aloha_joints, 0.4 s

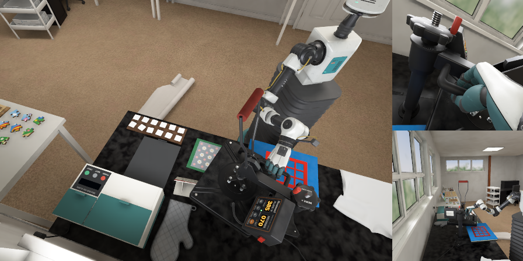R joints 22 36 104 1 -77 55, 544 -485 287, 39 -9 -92, 61 -72 33, 0, tips 16 42 123, 21 51 123, 4 43 121, -12 48 122, -27 50 109. Torso joints 382. Base. Camera 796 -942 1124, -54 15 -83, 21 98 4
[0.377, 0.627, 1.809, 0.025, -1.349, 0.955, 0.00, 0.016, 0.042, 0.123, 0.021, 0.051, 0.123, 0.004, 0.043, 0.121, -0.012, 0.048, 0.122, -0.027, 0.050, 0.109, 0.382, 0.000, 0.000, 0.000]

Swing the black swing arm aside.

[0.380, 0.836, 1.674, 0.405, -1.079, 0.662, 0.00, 0.019, 0.072, 0.107, 0.020, 0.040, 0.118, 0.004, 0.043, 0.121, -0.012, 0.048, 0.122, -0.028, 0.051, 0.109, 0.382, 0.000, 0.000, -0.001]
